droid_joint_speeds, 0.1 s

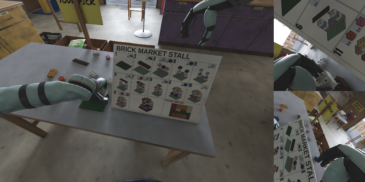R joints 89 68 -27 107 126 -120 73, 520 -198 1122, 0 0 -100, 91 42 0, 52, tips 13 7 104, 18 71 105, 3 71 105. L joints 79 59 -70 117 59 -84 90, 565 130 845, 18 11 -98, -95 28 -14, 26, tips 14 -19 104, 18 -57 105, 4 -57 105. Torso joints 163. Base. Camera 201 -7 1272, 64 -6 -77, -7 -100 2

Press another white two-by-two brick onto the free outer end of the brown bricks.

[0.00, 0.00, 0.00, 0.00, 0.00, 0.00, 0.00, 0.36, 0.000, 0.000, 0.000, 0.000, 0.000, 0.000, 0.000, 0.000, 0.000, -0.01, -0.02, -0.01, 0.00, -0.01, -0.01, 0.01, 0.86, 0.000, 0.000, 0.000, 0.000, 0.000, 0.000, 0.000, 0.000, 0.000, 0.000, 0.000, 0.000, 0.00]
